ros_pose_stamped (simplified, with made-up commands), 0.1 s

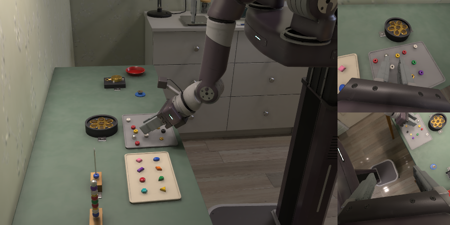R 280 -46 291, 6 43 -90, 98 -21 -4, 94. L 482 204 42, 72 -27 -64, -35 -94 1, 23. Base. Camera 504 1166 582, -8 -89 -46, -100 7 3
right_pose: {position: {x: 0.2803, y: -0.0458, z: 0.2905}, orientation: {x: -0.760, y: -0.611, z: -0.161, w: 0.154}}
right_gripper: {position: 0.0940}
left_pose: {position: {x: 0.4816, y: 0.2044, z: 0.0420}, orientation: {x: 0.892, y: -0.157, z: 0.417, w: 0.078}}
left_gripper: {position: 0.0229}
base: {forward: 0.0000, left: 0.0000, turn_left: 0.000}

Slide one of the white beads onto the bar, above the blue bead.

right_pose: {position: {x: 0.2804, y: -0.0458, z: 0.2905}, orientation: {x: -0.759, y: -0.611, z: -0.161, w: 0.154}}
left_pose: {position: {x: 0.4831, y: 0.2040, z: 0.0370}, orientation: {x: 0.892, y: -0.157, z: 0.417, w: 0.077}}
